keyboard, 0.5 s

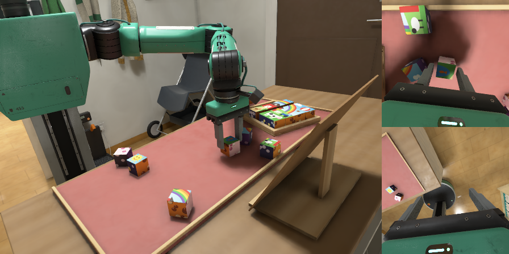R -500 55 373, 0 100 0, -89 0 -46, 110. L 72 338 643, 0 100 1, -85 1 -53, 54. Base. Camera 385, -4 41 91, 99 11 0

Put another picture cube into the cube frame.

L> r13 x19
